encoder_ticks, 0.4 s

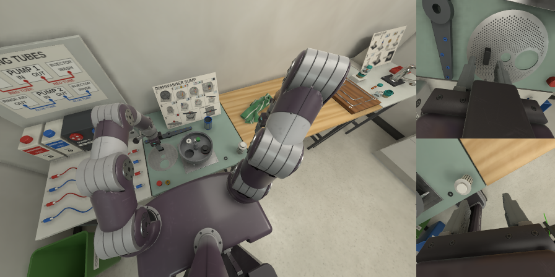R joints 49 7 31 107 0 34 150, 274 -437 1087, -1 0 -100, -33 -94 0, 63. L joints -9 51 24 78 0 27 -82, 495 120 916, -1 0 -100, -100 2 1, 38. Torso joints 833. Base. Camera 6 -25 1693, 47 -18 -86, -36 -93 0
2610,2132,2402,3270,2045,2438,3758,63,1947,2624,2321,2939,2053,2359,1110,38,833,0,0,2048

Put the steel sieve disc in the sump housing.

2609,2132,2402,3270,2044,2438,3759,63,1946,2631,2322,2934,2050,2352,1112,38,833,0,0,2048
